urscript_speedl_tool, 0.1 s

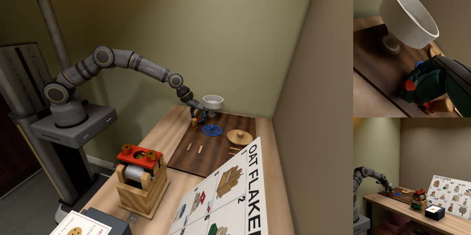R 94 425 693, 0 100 0, 93 0 -36, 19, tips 13 22 105, 17 55 105, 3 53 105. Base. Camera 453, -1 51 86, 100 2 0

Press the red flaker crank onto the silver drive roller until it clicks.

speedl(in_tool([0.000, 0.000, -0.050, 0.00, 0.00, 0.00]), a=5)
rq_move(251)
set_thumb([0.010, 0.031, -0.011])
set_index([0.000, -0.031, -0.010])
set_middle([0.000, -0.012, -0.009])
set_base([0.000, 0.000, 0.00])
